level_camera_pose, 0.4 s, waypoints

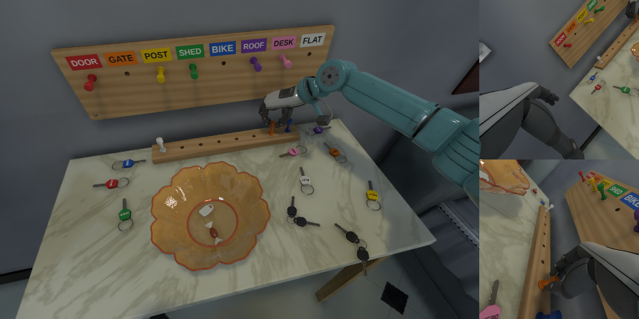R 96 435 522, -5 97 24, -95 -12 28, 11, tips 15 32 125, 24 56 126, 7 58 126. L -467 263 178, 0 100 -1, 7 -1 -100, 96, tips 15 12 123, 21 -106 124, 4 -106 125. Base. Head -13 49. Camera 504, 0 75 66, 100 0 0
R524609381495597524405488528011t500500500i500500500m500500500 L383566295500600499507499400096t500500500i500500500m500500500 B500500500 E500500

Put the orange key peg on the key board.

R524607381495597524405488528000t501511497i499497499m500494498
